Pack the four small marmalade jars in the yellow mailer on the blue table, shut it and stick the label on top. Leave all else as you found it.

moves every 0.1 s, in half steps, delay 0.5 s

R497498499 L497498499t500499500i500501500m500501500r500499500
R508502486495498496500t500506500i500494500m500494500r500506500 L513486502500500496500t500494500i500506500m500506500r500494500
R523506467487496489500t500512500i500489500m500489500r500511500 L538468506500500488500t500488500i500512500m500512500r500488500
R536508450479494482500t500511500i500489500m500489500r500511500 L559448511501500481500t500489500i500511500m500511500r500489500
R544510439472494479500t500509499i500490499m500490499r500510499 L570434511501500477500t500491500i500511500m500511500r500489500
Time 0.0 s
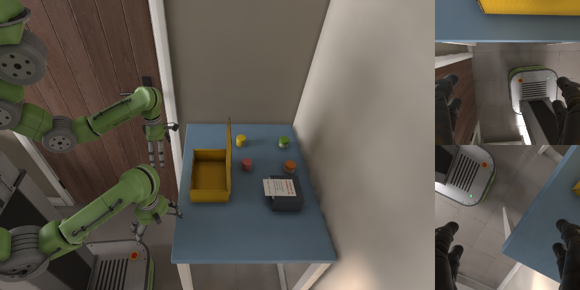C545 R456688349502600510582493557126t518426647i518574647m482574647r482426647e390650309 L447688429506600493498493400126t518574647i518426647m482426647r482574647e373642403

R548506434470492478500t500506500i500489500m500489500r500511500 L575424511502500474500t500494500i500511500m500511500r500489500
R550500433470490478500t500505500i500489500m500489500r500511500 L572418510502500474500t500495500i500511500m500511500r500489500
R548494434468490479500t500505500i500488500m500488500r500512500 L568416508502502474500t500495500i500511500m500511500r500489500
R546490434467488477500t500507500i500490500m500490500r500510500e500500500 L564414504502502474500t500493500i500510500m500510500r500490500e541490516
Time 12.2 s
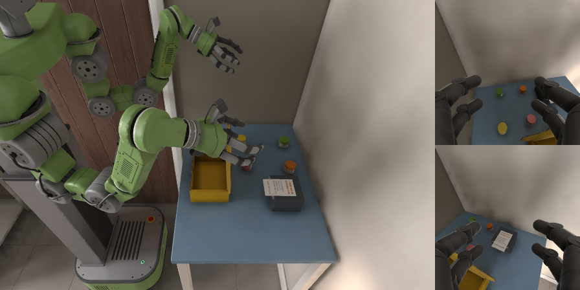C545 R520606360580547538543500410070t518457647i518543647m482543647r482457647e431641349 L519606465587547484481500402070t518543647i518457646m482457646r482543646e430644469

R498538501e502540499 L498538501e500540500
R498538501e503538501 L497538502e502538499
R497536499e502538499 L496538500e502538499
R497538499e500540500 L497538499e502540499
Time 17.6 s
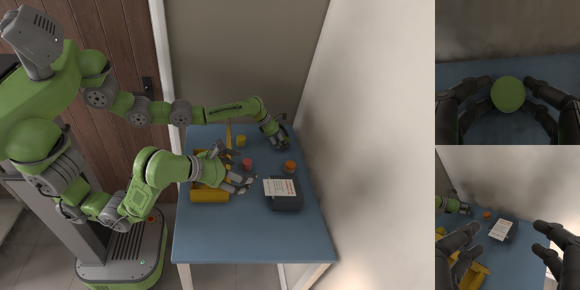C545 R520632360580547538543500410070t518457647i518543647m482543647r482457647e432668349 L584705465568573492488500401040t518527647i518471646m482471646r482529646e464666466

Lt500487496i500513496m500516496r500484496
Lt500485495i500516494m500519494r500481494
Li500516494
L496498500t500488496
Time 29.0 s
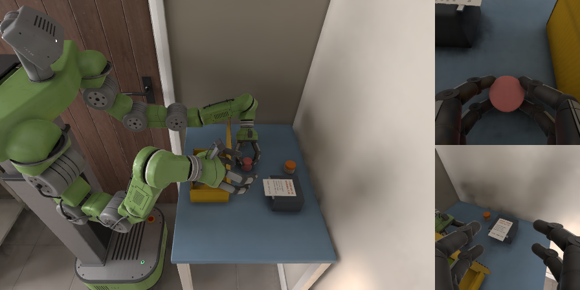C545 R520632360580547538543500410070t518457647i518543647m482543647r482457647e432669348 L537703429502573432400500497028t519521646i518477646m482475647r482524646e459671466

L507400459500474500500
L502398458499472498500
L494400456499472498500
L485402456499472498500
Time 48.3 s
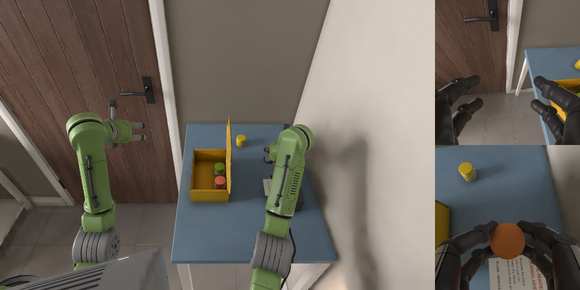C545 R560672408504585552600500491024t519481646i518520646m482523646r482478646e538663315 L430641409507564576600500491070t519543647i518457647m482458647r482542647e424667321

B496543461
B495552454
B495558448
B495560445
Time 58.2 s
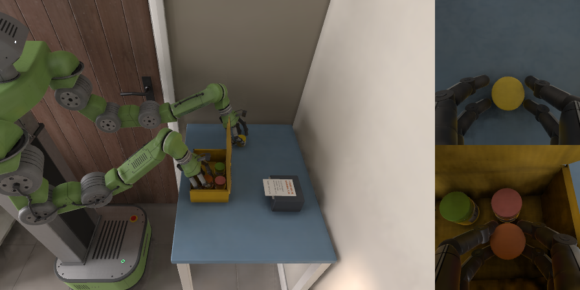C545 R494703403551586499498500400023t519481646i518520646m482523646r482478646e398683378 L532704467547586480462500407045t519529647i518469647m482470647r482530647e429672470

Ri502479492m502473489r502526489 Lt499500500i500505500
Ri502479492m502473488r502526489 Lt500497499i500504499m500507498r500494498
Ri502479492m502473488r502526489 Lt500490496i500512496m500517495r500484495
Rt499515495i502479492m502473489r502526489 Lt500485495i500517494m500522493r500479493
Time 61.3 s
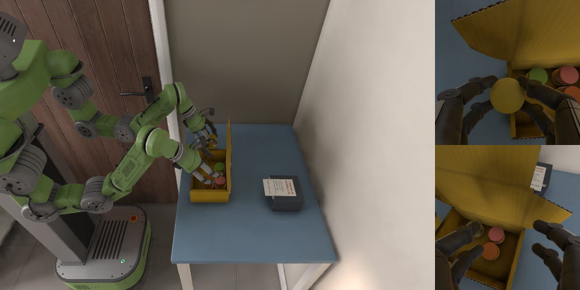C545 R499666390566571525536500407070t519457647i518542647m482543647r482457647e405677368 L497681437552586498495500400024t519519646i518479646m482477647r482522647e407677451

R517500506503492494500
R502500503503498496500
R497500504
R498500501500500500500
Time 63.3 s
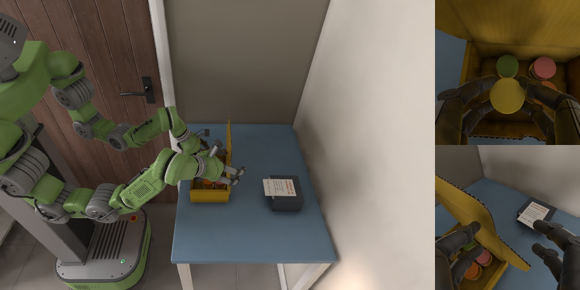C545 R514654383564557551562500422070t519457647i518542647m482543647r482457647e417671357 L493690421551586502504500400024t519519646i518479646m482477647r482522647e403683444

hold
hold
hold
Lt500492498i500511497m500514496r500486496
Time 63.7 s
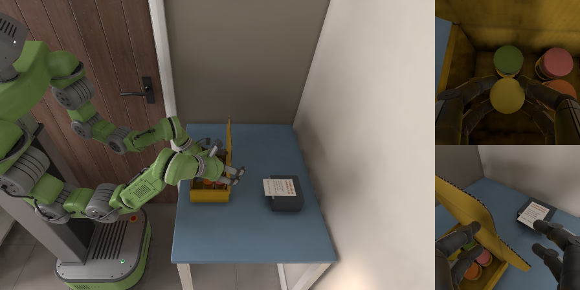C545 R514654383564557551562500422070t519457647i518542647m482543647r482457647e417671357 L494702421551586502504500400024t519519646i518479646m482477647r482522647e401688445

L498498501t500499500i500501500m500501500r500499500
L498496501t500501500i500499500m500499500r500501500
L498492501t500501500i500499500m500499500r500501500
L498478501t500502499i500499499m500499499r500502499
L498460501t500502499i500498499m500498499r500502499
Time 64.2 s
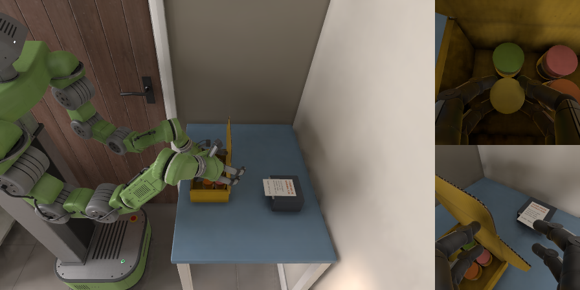C545 R514654383564557551562500422070t519457647i518542647m482543647r482457647e417671357 L494704421551586502504500400024t519519646i518479646m482477647r482522647e400689445

L502442499500508496500t500509500i500492500m500492500r500508500
L503430498499518489500t499514501i500486501m500488500r500512500e513484499
Re504500500 L506420510498524485500t499517500i500482501m500484500r500516500e514490508
L509416525499528482500t500512500i500487500m500489500
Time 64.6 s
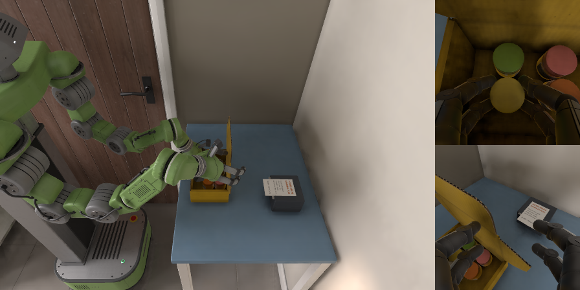C545 R514654383564557551562500422070t519457647i518542647m482543647r482457647e417671357 L494703421551586502504500400029t519522647i518477646m482475647r482525647e401688445

L510416538499530482500i500493500
L510418547497530481500
L510416551495530482500t500501500
L513420552493530483500
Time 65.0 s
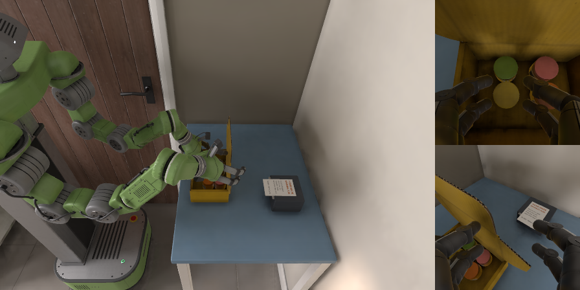C545 R514654383564557551562500422070t519457647i518542647m482543647r482457647e418671357 L495692420555584499498500400045t519531647i518470646m482468647r482532647e403684445

L522426552493530483500
L534436550493530483500
L547454543491530484500
L552472533491528484500
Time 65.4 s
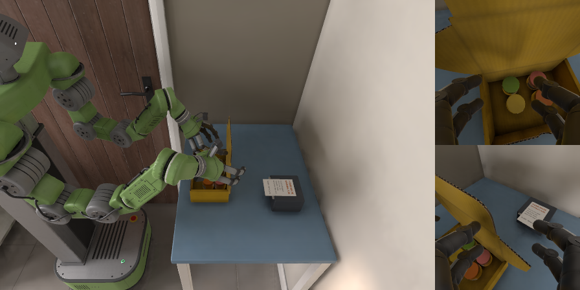C545 R514654383564557551562500422070t519457647i518542647m482543647r482457647e418671357 L498673427564575484476500403069t519542647i518458647m482458647r482543646e405681451

L545490519493520488500
L532504508493514492500
L516504500
L502502499498502497500
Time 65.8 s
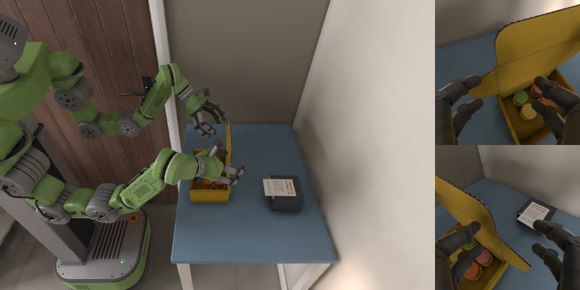C545 R514654383564557551562500422070t519457647i518542647m482543647r482457647e418671357 L503657438567566466454500411069t519543647i518457647m482458647r482543646e411674460

hold
L497500499
R498504501t500503500i500497500m500497500r500503500 L500502500t500497500i500503500m500503500r500497500
R501526502t500508500i500492500m500492500r500508500 L501526497500498500500t500491500i500508500m500508500r500491500
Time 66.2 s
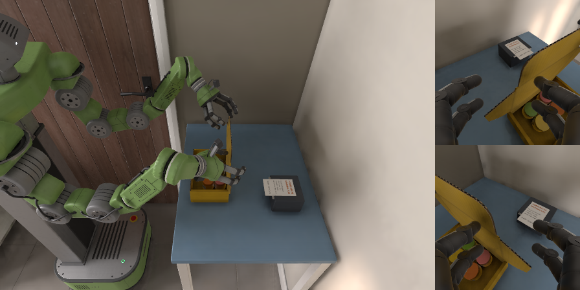C545 R514654383564557551562500422070t519457647i518542647m482543647r482457647e418671357 L513654442564559451440500420069t519543647i518457647m482458647r482543646e418671467

R503550501t500512500i500488500m500488500r500512500 L503550496t500488500i500512500m500512500r500488500
R501554502500502500500t500512500i500488500m500488500r500512500 L501556497500498500500t500489500i500512500m500512500r500488500
R499546503500504500500t500505499i500493499m500493499r500507499 L499546498502496499500t500496499i500507499m500507499r500494499
R498536501499506498500t500502500i500499500m500498500r500501500 L496534497502494499500t500489497i500516496m500516496r500485496
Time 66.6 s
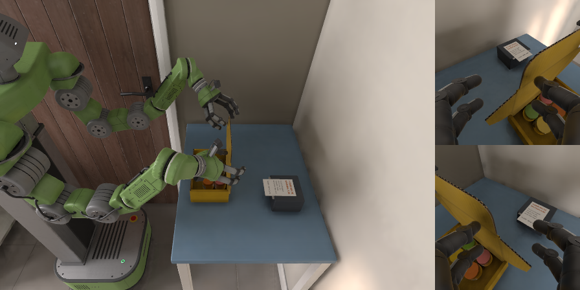C545 R514654383564557551562500422070t519457647i518542647m482543647r482457647e418671357 L514654442565557450439500421069t519543647i518457647m482458647r482543646e418672468

R496526500500510500500t500503499i500497499m500496499r500504499 L495526498500490500500t500489497i500516496m500516496r500484496
R489518501500520500500t500511498i500487497m500487497r500513497 L492520498500480500500t500488498i500515496m500515496r500485497
R486512503500528500500t500516495i500478493m500477493r500522493 L486514496500472500500t500489498i500511497m500513497r500488497
R483506503500532500500t500497501i500503501m500501501r500497501 L483508498500468500500t500492499i500505499m500509498r500495499
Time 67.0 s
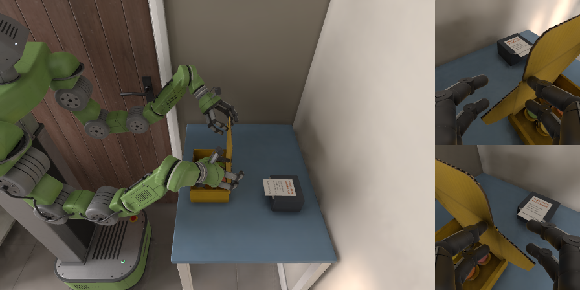C545 R515663383564557551562501421047t519469647i518532647m482532647r482468647e415676357 L515663441565558451440500420047t519531647i518468647m482468647r482532646e416678467

R484502504500534500500m500507502 L485504497500466500500t500496500i500500501m500506499r500500501
R487500505500530500500t500489503m500510503 L487502498500468500500t500498501i500496503m500502500r500504503
R492498502500518500500t500496501m500505501 Lt500500501i500495503m500500501r500505503
Rt500499500 Lt500501501i500495503m500499501r500505503
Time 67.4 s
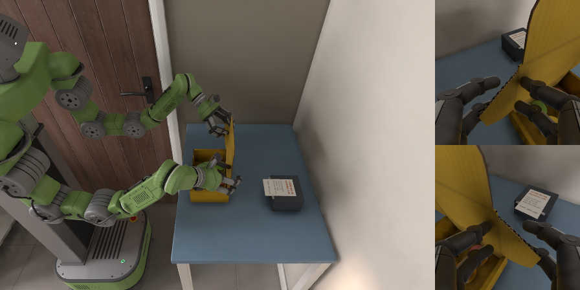C545 R514670383569557545555500416035t519475646i518525645m482527646r482475645e411682359 L514669441570557457447501415021t519522644i518485643m482481644r482516643e411683465

Rt500501500 Lt500502501i500495502r500504502
Rm500499500 L498500501500500500500m500499500r500504501
R496498500500506500500t500501500m500498500 L496498500500494500500t500502501i500497501
R491500500500514500500 L492500498498486501500
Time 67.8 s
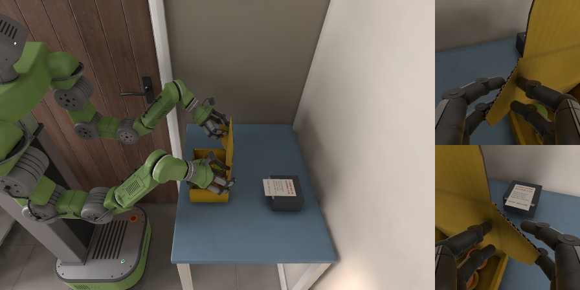C545 R512671383577557528534500406039t519472647i518526646m482529647r482473646e405686364 L511670441578557474468501405013t519517645i518488643m482484645r482512643e406687460

R487500505500520500500t500502499m500497499 L488500495498480501500i500498500m500501500r500502500
R484500509500526500500m500497499 L483500491498474501500m500501500
R483498514500524500500t500502500m500496499 L482500485501476502500t500501500
R480498518500516500500m500496499 L480498481501484502500i500499500m500502499
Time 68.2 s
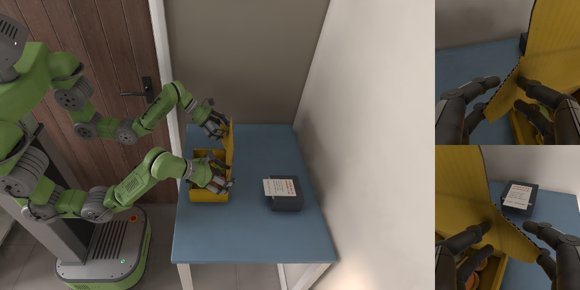C545 R512671383578557526532500405041t519471647i518528646m482532647r482472646e405686365 L511671441579557476470501405020t519518646i518482646m482481646r482518646e405687460

R479498523500510500500m500495499 L478498478500492500500t500501500m500502499
R478498526m500494499 L477496471499496498500t500504500i500496500m500500499r500504500
R480496530500502500500t500499500m500493499 L479496470t500508501i500493501m500497499r500507501
R484496529 L484496472
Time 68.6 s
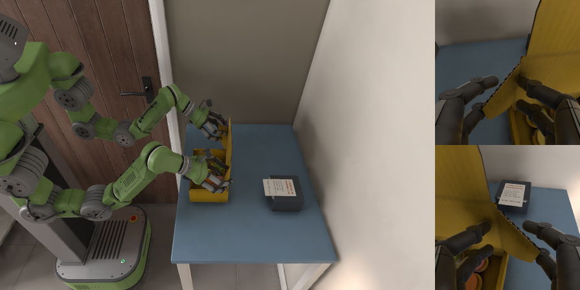C545 R510671384581557515518500402041t518472646i518528646m482531647r482472646e402687368 L509671441581557486483499401023t519519646i518480646m482478647r482520646e403688456

R490496528m500492498 L489498472500500500500t500504500i500496500
R492498527m500492498 L493498472i500499500r500502500
R496498521m500492498 L495498478i500501499m500504498
R497498511i500497500 Li500504499m500505498
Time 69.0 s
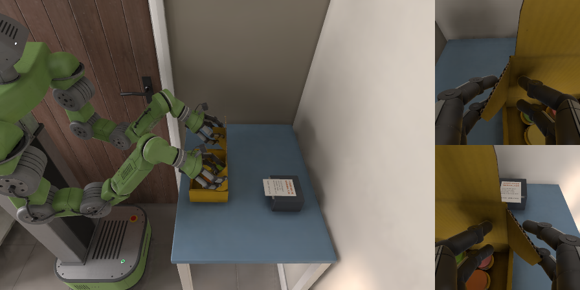C545 R506671388582557508510500400039t518473647i518528646m482532647r482472646e399688371 L505671436582557493492500400027t519521646i518479646m482473648r482521646e400689453

Rm500495499 Li500506499
R497498504i500495500 Li500508498m500504499
Ri500494499m500497500 Li500509498m500504500
Ri500493499m500498500 Li500509498
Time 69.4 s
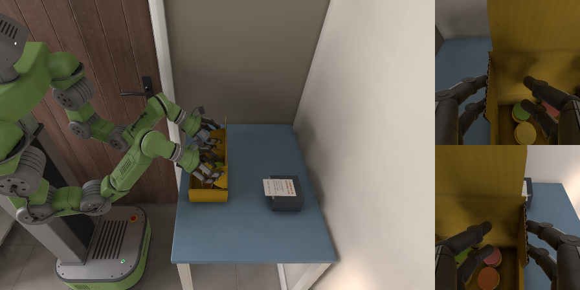C545 R503671393582557507509500400042t518472647i518530647m482528646r482472646e398688373 L503671431582557494492500400044t519528647i518468647m482469647r482527647e399689450

Li500510498
Ri500492499m500499500
R498496501500498500500t500497500i500494499m500502500r500498500 L497494499t500503500i500508499m500498500r500503500
R490476490500492500500t500492500i500500499m500509500r500492500 L490476510498508501500t500509500i500501499m500491501r500509500
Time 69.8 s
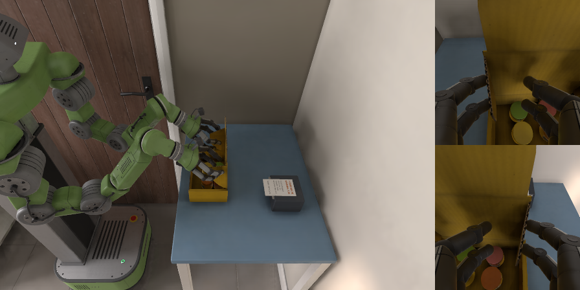C545 R503671394582557507509500400044t518472647i518532647m482525646r482472646e398688374 L503671430582557494492500400045t519528646i518467647m482471646r482528647e399689450

R480452477503484501500t500487500i500508499m500517500r500487500 L480452525496516500500t500513500i500494500m500484501r500514500
R480438472505480502500t500484500i500516499m500522500r500483500 L479436532496520500500t500515500i500486499m500483500r500516499
R485432474505480502500i500515500m500519499r500488500 L484432529496520500500i500485500m500487500r500511500
R494426481505482502500i500509500m500509500e537452480 L494426522495518503500i500490500e517476514
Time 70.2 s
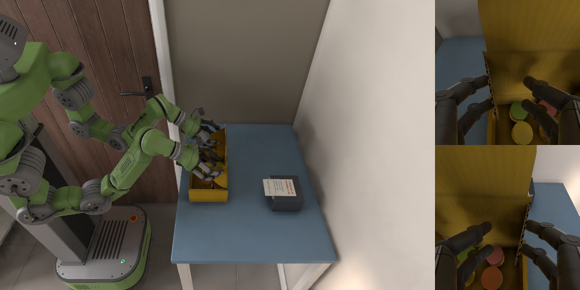C545 R503671394582557507509500400043t518472647i518531647m482525646r482472646e398688374 L503671430582557494492500400044t519528646i518468647m482473646r482528647e399689450

R502420487506482503500m500501500 L502420512495518503500t500502500m500497500
R511410491506482506500m500497500 L514410508495518507500m500500499
R519406494505482509500m500497500 L519404505494518510500m500501500
R529422495503486510500 L528422505494514510500
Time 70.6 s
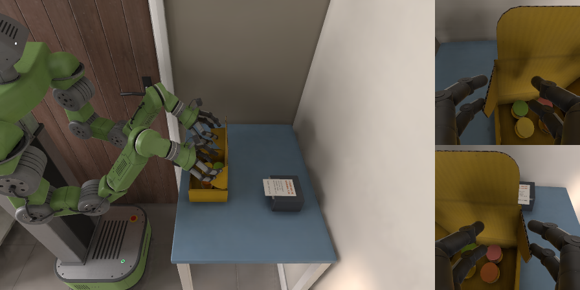C545 R500663391580557516518502402064t518459647i518538646m482542647r482460647e399684370 L500663434581557485483498401062t519541647i518463646m482459647r482541647e400685454

R541448496503490510500 L540448505497510511500
R564472496501494511500 L565472505500506512500
R585488496500498512500 L585488505501502511500
R574508498498500508500e567478502 L574510502502500508500
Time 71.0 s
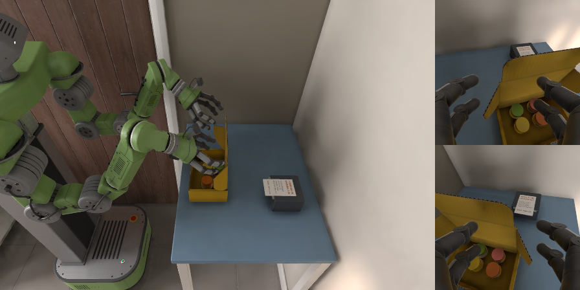C545 R501645388575559530532507405078t518453647i518547646m482549646r482454646e408670366 L501645437576558472470493405077t519547647i518453646m482453647r482546647e409671458

R547526499497502504500e545512503 L547526499
R514536501500502500500e514530501 L516534500500498500500e511510499
R487534501 L487534501
R449530499503500498500 L447532500498500497500
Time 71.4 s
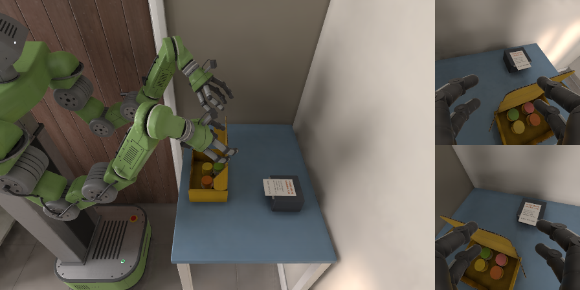C545 R511633387567564537539512409078t518453647i518547646m482548646r482453646e419652364 L510633438567565464463488408078t519547647i518453646m482453647r482546647e420652461

R418522500505498497500 L417524498494502497500
R413524500507496496500 L415524499492502498500
R427530500508496498500 L429530500492504498500
R446540498509496500500 L445538501492504498500
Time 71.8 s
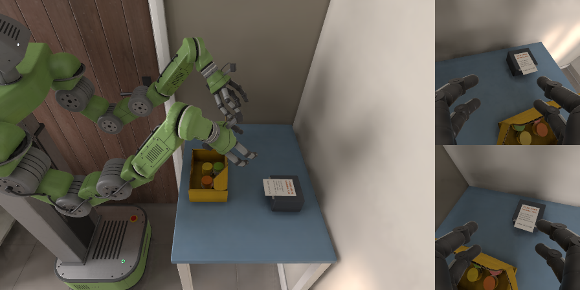C545 R523637387563568536538513409078t518453647i518547646m482548646r482453646e428650364 L522637438564568464463487408078t519547647i518453646m482453647r482546647e426648461

R458546498511496499500r500499500 L457546501490504499500
R467556498512496498500 L467556502487504498500
R474564498512498498500 L473564501487502498500
R487564501509500500500 L486564499490500499500
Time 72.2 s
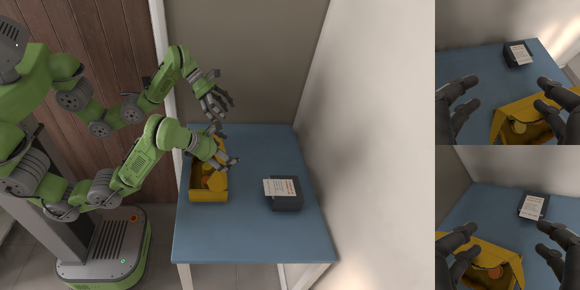C545 R508643387565565539540515409078t518453647i518547646m482548646r482453646e418662363 L508643438566565462462484409078t519547647i518453646m482453647r482546647e415660462

R497562504505500502500r500502501 L499562498
R504554507 L506554494497500504500r500501500
R504540511501502502500 L505540488497498504500
R495524523505508504500 L495524478496492505500
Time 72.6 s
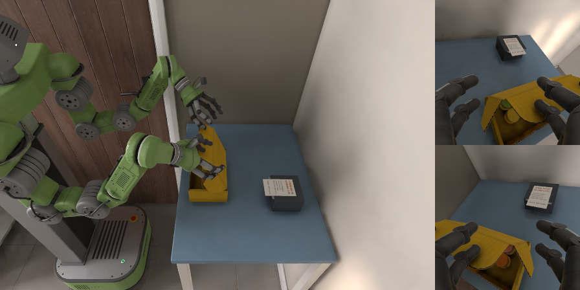C545 R498652387566560546542522412078t518453647i518547646m482548646r482452646e407674361 L498652438566560455459478411078t519547647i518453646m482453647r482547647e404672464

R483514535507512505500 L482514467494488506500
R473508538508514507500r500502500 L471508461491486505500r500499500
R468508538508514507500m500498500r500502500 L470506462490486506500
R472510527506510503500 L472508474
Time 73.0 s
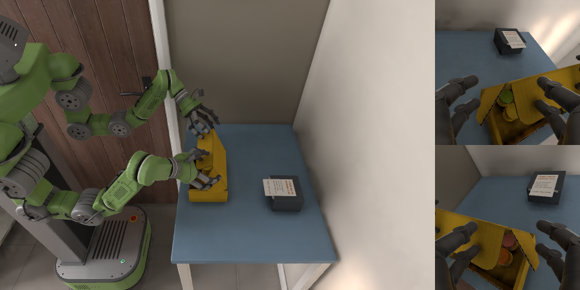C545 R497665387566557549542527413078t518453647i518547646m482548646r482452647e401683360 L496665437566557452460473413078t519547647i518453646m482453647r482548647e398681464

R475514512503502501500m500496501 L475512489
R479518503500494500500 L477518496500504500500
R479524500496490497500m500496501 L478524501502510499500m500504499
R481526499494488497500i500497501m500496500 L479526503503512498500i500502500
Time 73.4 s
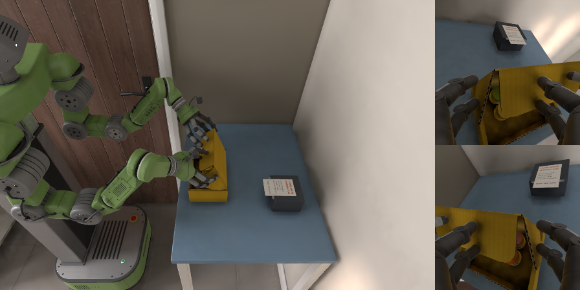C545 R494668394567557547534533412078t518453647i518547646m482549646r482453647e396686363 L493669431568557454468467411078t519547647i518453646m482452647r482548647e393684461

R483528498494486497500 L481528503505514497500
R485530494495486496500i500496501 L486528503507514496500i500503500
R487528493495486496500i500495501 L488528507505514497500i500503501
R491522489496490497500i500495500m500501500 L491522509503510496500m500501501
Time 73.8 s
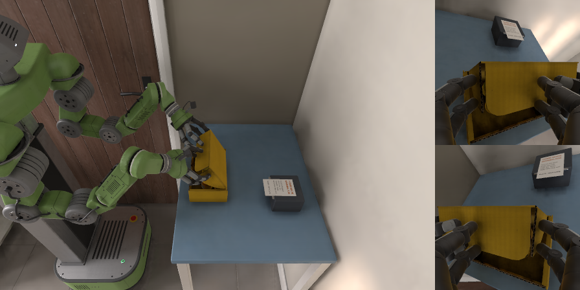C545 R488671397568557547531536412080t518453647i518549646m482548647r482453647e391689365 L488671428568557455471465411079t519547647i518451646m482451647r482547647e388687460

R495518487497494499500i500495500 L493516513503504498500i500503501m500499501
R497510490 L496508509i500503500r500499500
Rm500501500 L498502505i500501500
Rr500500499 L499500503500500500500i500499500
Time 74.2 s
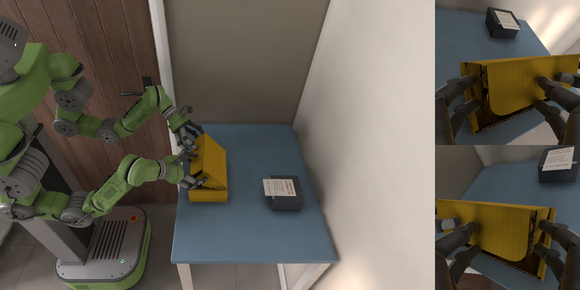C545 R484677396565557550540531414081t518453647i518549647m482546647r482453647e386693363 L484677428565557451461469413079t519547647i518452646m482454646r482548647e384690461

Rt500502500 Lt500498500
Ri500499500r500499500 L500498500
L508480510496506505500e531490506
Rt500503500i500500499 L518456520491512512500e567476518
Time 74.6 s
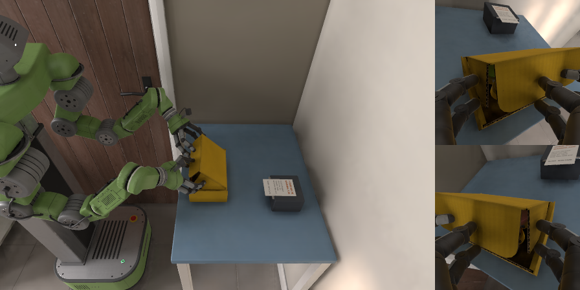C545 R483681394563557552544529415078t518452647i518546647m482546647r482453647e384695363 L483681430564557449457472414078t519548646i518454647m482453647r482547647e382692462

Ri500501500 L536436524486518517500e601456522
L554430518487522521500
Ri500501500 L568446499487522521500e612422520
Ri500501500 L573470475488522520500
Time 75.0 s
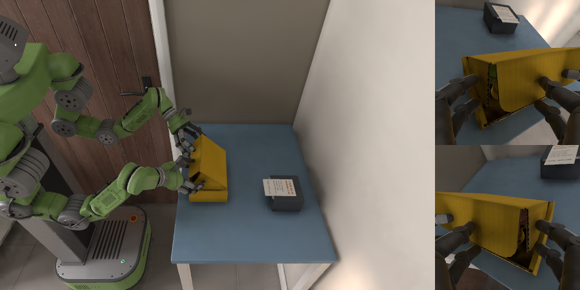C545 R483681394563557552544529415078t519452646i518545647m482547647r482453646e384695362 L483681431564557449457472414079t519548646i518454647m482453647r482547647e382692462

L570502452491522521500t500501500
Rt499503501 L565526436491520521500
L557544430489518522500
L553552430491518521500
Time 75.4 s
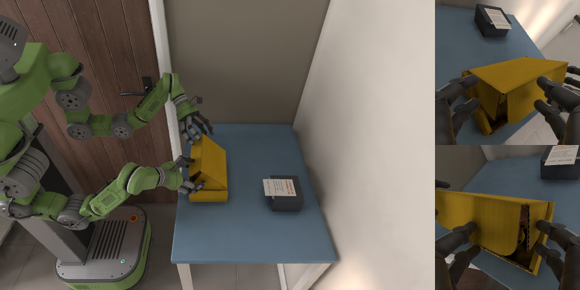C545 R483681394563557552545529415078t519452646i518546647m482547647r482452647e384694362 L490669434549559436451459423077t519547646i518453647m482453647r482547647e401682467

Rt500503500 L542556436493516520500
L531556444496514518500
L512548464500508512500
R498502501497500499500 L492538482
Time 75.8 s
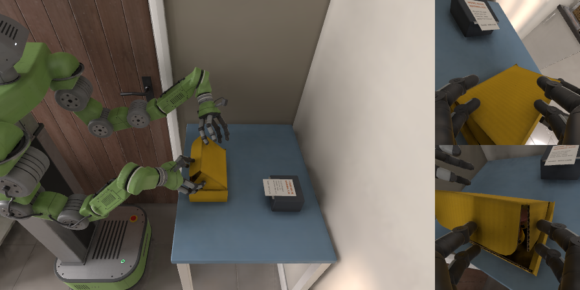C545 R483681394563557552545529415079t519452647i518547647m482547647r482452647e384694362 L505669425527560425447444436078t519547646i518453647m482453647r482547647e421668467

R498502501495502498500 L487524493500500496500
R499502498491506500500 L490508499500502491500
R501504497489508501500t500503500 L493502499500504488500
R501504497488510502500 L493504499500504488500
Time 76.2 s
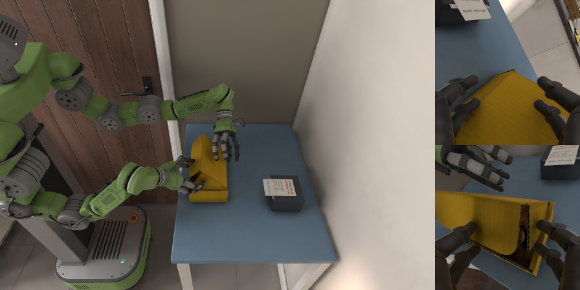C545 R483681394563557553545529415078t518453647i518547647m482547647r482452647e384694362 L514680412505559419449432447078t519547646i518453647m482453647r482547647e435659462

R501504497488510502500 L491504500501506490500
R500504496488510502500t500504500 L491506500501508490500
R502504495486510503500t501505500 L489506501501508490500
R501506493483512507500 L489508501501508490500
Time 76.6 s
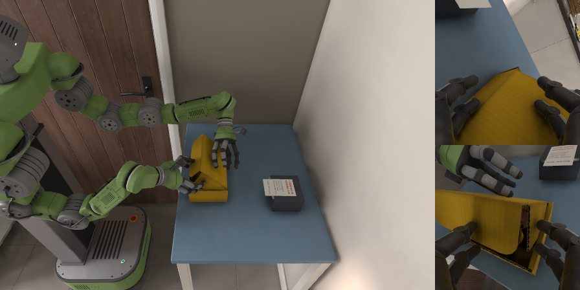C545 R483681394564558550543526414078t518453647i518547647m482547647r482452647e384694363 L513685409505559419447433448078t519547646i518453647m482453647r482547647e434662461

R501510493484510509500t501507500 L490508503503510489500
R501512493489508509500 L490508503503510489500
R499514494490508508500t501508500 L489508501502510487500
R495516496490506508500 L488508502503512485500
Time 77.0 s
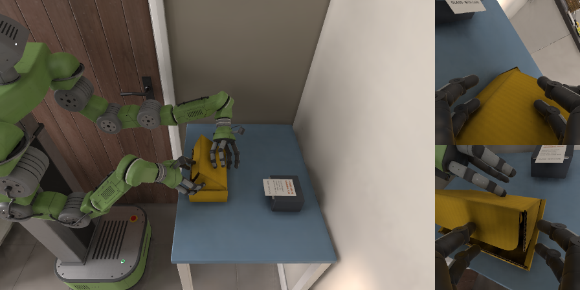C545 R483682393566563540538518409080t518451647i518547647m482547647r482452647e384694364 L512685409506558419441437450078t519547646i518453647m482453647r482547647e433664461

R492516498494504506500t501509500 L488508502503510485500
R491514496 L489508501503508485500
R486514496 L491510500502504483500
R485512497 L491510500504502482500
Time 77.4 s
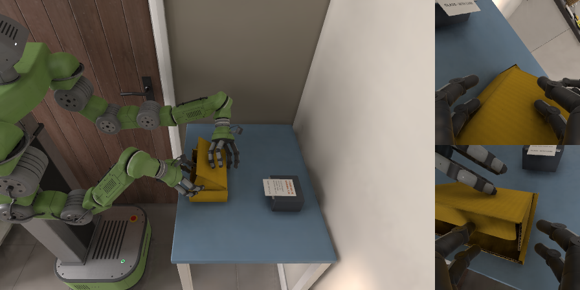C545 R483685391565570530532510406081t518450647i518547647m482547647r482452647e385692366 L511685409507558419435441452078t519547646i518453647m482453647r482547647e432666461

R483510498 L490510499505502484500
R484508500 L490510499504502486500
R488504500t501502500 L493510499504500491500
hold
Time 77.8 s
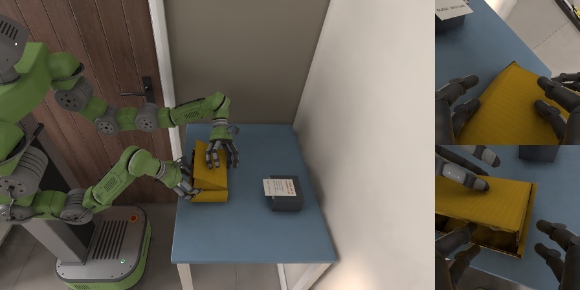C545 R481689391562574525530507405077t518454647i518547647m482547647r482452647e384692366 L510686409508558419426449456078t519547646i518453647m482453647r482547647e430669461

R500498500t501500500 L497508499501502497500
Rt500499500
hold
Rt500498500 Lr500499501
